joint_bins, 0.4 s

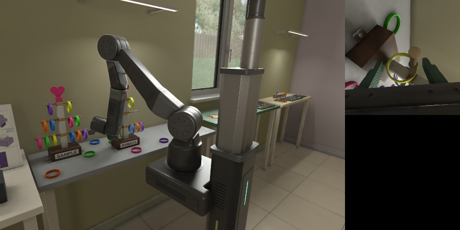R joints -20 56 112 -98 60 50, 564 -8 99, 51 -73 -46, 60 -9 80, 77. Torso joints 451. Base. Camera -419 636 522, 63 -73 -27, -75 -66 3

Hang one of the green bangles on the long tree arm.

118 123 131 134 130 118 178 128 128 128 128
